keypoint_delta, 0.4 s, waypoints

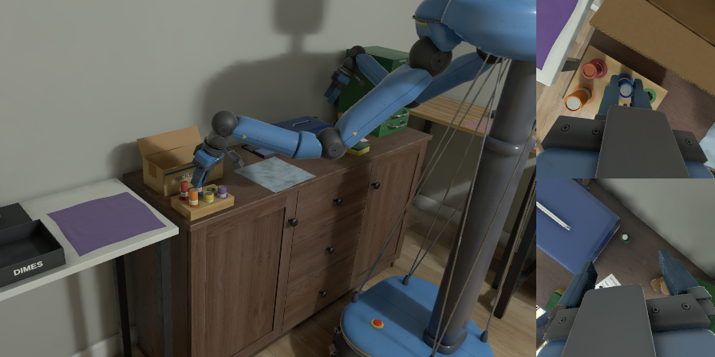R 319 546 2003, -43 90 0, -1 0 100, 94. L -169 630 1249, -35 92 18, 46 0 89, 21. Base. Camera 1511, 3 44 90, 100 -7 0

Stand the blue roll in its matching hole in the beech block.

R500500500 L501501500506501513493501487 B500500500
